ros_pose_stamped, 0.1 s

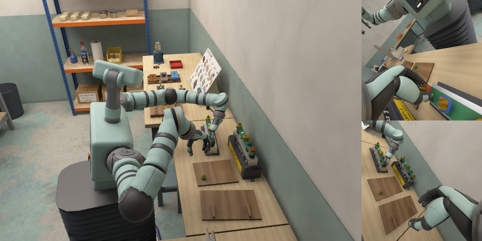R 348 -273 335, 0 0 -100, 98 17 0, 42, tips 13 12 105, 18 66 105, 3 67 105. L 554 78 96, 0 -1 -100, 63 78 0, 16, tips 19 -25 105, 17 -54 105, 3 -53 104. Base. Camera 76 -1029 1002, 22 80 -55, 96 -27 -1
right_pose: {position: {x: 0.3481, y: -0.2726, z: 0.3348}, orientation: {x: -0.642, y: -0.766, z: -0.001, w: 0.001}}
right_gripper: {position: 0.0419}
right_thumb: {thumb_x: 0.0130, thumb_y: 0.0119, thumb_z: 0.1047}
right_index: {index_x: 0.0183, index_y: 0.0662, index_z: 0.1055}
right_middle: {middle_x: 0.0034, middle_y: 0.0666, middle_z: 0.1053}
left_pose: {position: {x: 0.5545, y: 0.0779, z: 0.0958}, orientation: {x: 0.333, y: 0.943, z: -0.003, w: 0.001}}
left_gripper: {position: 0.0161}
left_thumb: {thumb_x: 0.0188, thumb_y: -0.0247, thumb_z: 0.1046}
left_index: {index_x: 0.0174, index_y: -0.0541, index_z: 0.1055}
left_middle: {middle_x: 0.0031, middle_y: -0.0526, middle_z: 0.1043}
base: {forward: 0.0000, left: 0.0000, turn_left: 0.000}

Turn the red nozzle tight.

right_pose: {position: {x: 0.3485, y: -0.2727, z: 0.3346}, orientation: {x: -0.642, y: -0.766, z: -0.001, w: 0.002}}
right_gripper: {position: 0.0424}
right_thumb: {thumb_x: 0.0132, thumb_y: 0.0111, thumb_z: 0.1046}
right_index: {index_x: 0.0183, index_y: 0.0663, index_z: 0.1055}
right_middle: {middle_x: 0.0034, middle_y: 0.0670, middle_z: 0.1054}
left_pose: {position: {x: 0.5547, y: 0.0783, z: 0.0953}, orientation: {x: 0.225, y: 0.974, z: -0.003, w: 0.000}}
left_gripper: {position: 0.0194}
left_thumb: {thumb_x: 0.0176, thumb_y: -0.0228, thumb_z: 0.1045}
left_index: {index_x: 0.0174, index_y: -0.0561, index_z: 0.1054}
left_middle: {middle_x: 0.0031, middle_y: -0.0551, middle_z: 0.1043}
